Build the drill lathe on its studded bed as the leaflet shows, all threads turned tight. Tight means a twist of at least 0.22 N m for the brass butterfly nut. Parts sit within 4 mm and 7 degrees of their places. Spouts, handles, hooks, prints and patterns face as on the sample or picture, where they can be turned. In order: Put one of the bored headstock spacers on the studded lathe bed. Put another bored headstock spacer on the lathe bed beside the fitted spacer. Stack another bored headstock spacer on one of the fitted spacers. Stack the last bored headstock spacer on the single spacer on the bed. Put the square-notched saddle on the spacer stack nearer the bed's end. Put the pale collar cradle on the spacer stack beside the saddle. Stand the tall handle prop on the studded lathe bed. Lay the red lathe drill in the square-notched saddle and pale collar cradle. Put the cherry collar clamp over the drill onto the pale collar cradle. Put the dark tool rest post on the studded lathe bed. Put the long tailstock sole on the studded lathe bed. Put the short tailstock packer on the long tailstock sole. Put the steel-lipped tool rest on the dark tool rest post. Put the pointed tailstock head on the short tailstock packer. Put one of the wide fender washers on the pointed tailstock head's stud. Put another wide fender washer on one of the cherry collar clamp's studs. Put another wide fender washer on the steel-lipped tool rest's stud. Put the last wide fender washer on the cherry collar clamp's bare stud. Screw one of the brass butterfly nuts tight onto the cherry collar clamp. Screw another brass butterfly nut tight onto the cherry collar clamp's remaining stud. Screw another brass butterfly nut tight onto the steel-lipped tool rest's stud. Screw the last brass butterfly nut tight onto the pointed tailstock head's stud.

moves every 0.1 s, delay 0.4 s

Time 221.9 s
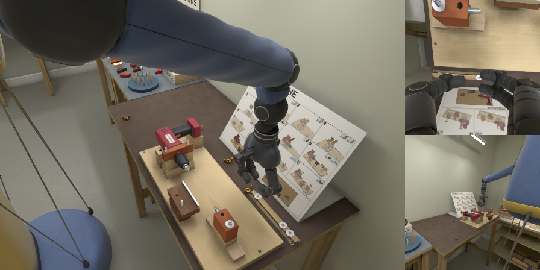C539 R544658394500600500452500588025t500475658i515523660m485523660e468518336

R499521500
R498512500
R498505500
R499500500
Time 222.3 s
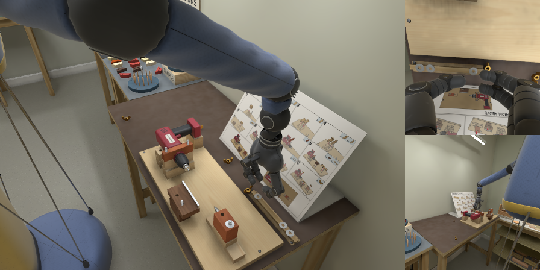C539 R547673399499600499452500588025t500475658i515523660m485523660e473525347

hold
hold
R498498500
hold
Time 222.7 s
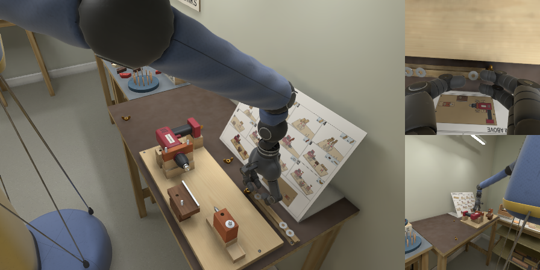C539 R547678399500600500452500588025t500475658i515523660m485523660e474527348

hold
R499500500
R498502500
R498506500500501499500
R498508500
R498508500
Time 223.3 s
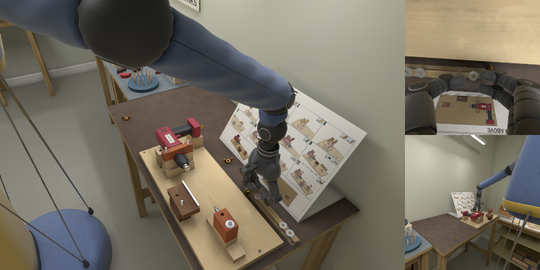C539 R547679399500600500452500588025t500475658i515523660m485523660e473528348

R499505501
R499502501
Rt500500501
R498500501t500504502i500495500m500495500
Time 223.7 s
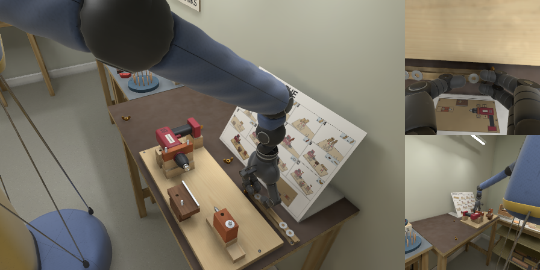C539 R547683399501600500453501588025t500475658i515523660m485523660e474529348

Rt500504501
Rt500504501i500495500m500495500
Rt500503501i500495500m500495500
Ri500496500m500495500
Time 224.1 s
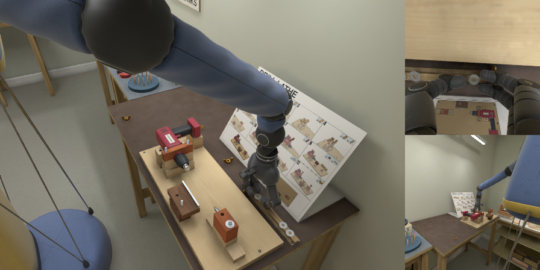C539 R547683399501600500453501588022t500477658i515521660m485521660e474530349

Rt500502501
Rt500503501
Rt500504501
Rt500501500i500498499m500499499
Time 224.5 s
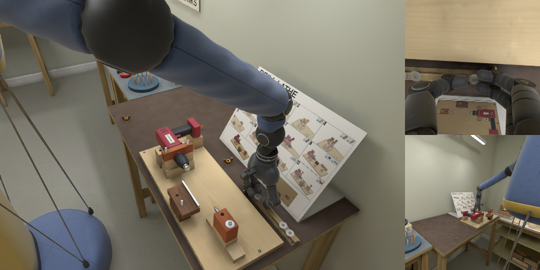C539 R547683399501600500453501588014t500480658i515516660m485516660e474530349

Rt500501499i500496498m500497498
Rm500497499
Ri500497499m500497499
hold
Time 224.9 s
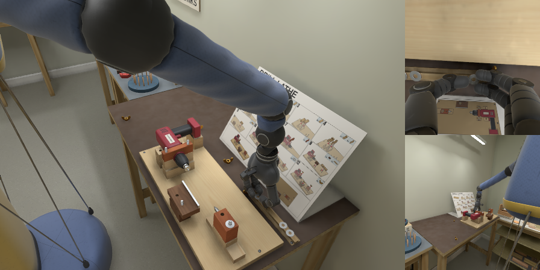C539 R547683399501600500453501588009t500483658i515515660m485514660e474530349

Rt500502500
hold
hold
R498496500
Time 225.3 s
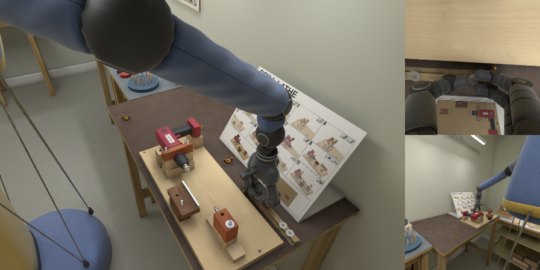C539 R547683399501600500453501588009t500482657i515513659m485513659e474530349

R498491501
R497480501
R494470503i500497499m500497499e499486494
R485465508
R475465515
R465466521i500498500m500498500
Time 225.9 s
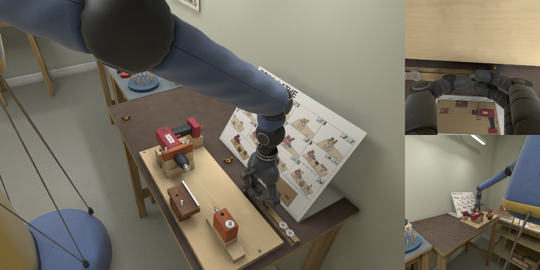C539 R547681399501600500453501588008t500482658i515513660m485513659e473528347

R459468525i500499500m500499500
R456470526t500501500
R456470527e496490493
R456470527
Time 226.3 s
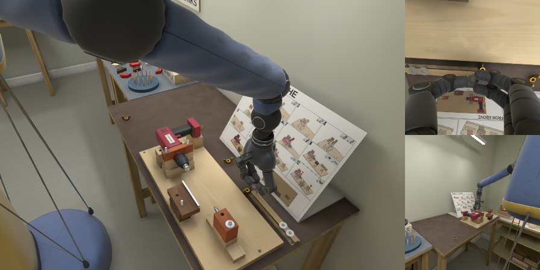C539 R540668403502600500453501588008t500482658i515512660m485512660e470521340

R456470528
R455471527
R456471527
R456477526m500500499e503493503
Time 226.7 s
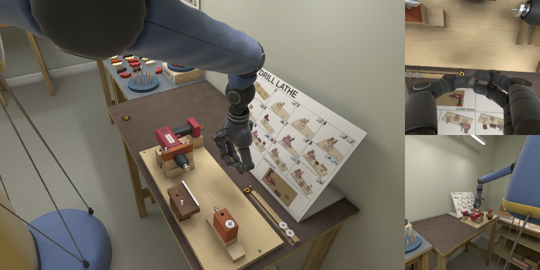C539 R520653415502600500453501588008t500482659i515512660m485512660e467516334

R458484525
R466495521
R476504515
R486511509m500499501
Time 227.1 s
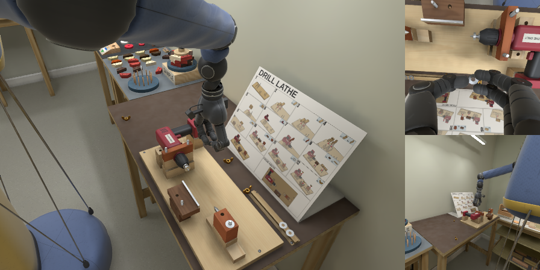C539 R504644425502600500453501588008t500482659i515512660m485512660e466514334

R493512504
R497510501
R498506500
R498502501
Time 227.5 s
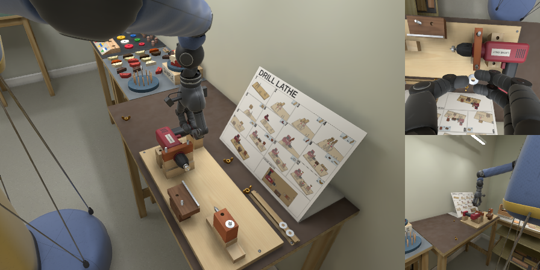C539 R492644433501600500453501588008t500482659i515512660m485512660e468515337

R498500501
hold
hold
hold
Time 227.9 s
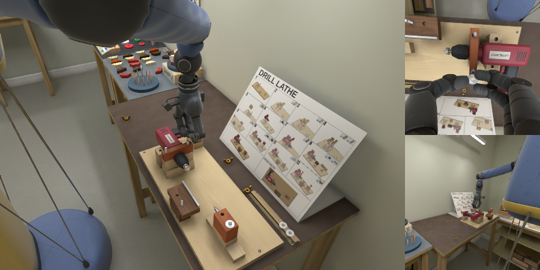C539 R491647433501600500453501588008t500482659i515512660m485512661e469516338

R498499499
R497500499
R495501498
R494501497500500501500
R494502497
R496503499
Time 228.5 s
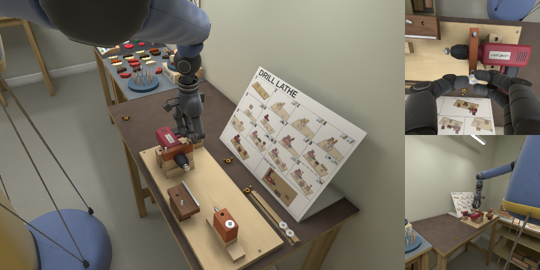C539 R491648433501600500453500588008t500482659i515512660m485512661e469516338

R498504500
R499505500
R498505500
R498505500
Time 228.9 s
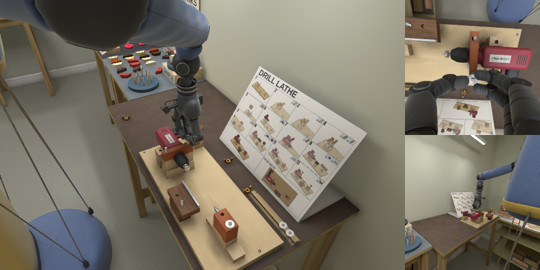C539 R489649432500600500453500588008t500482659i515512660m485512661e468517337

R499505501e501500501
R499504501
R498502501
hold
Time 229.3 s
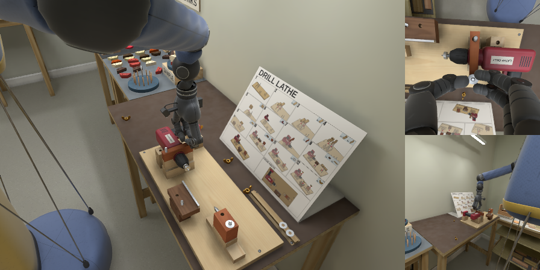C539 R489652432500600500453500588008t500482659i515512660m485512661e469518337

R498499500
hold
hold
Rt500500499i500501500m500501500
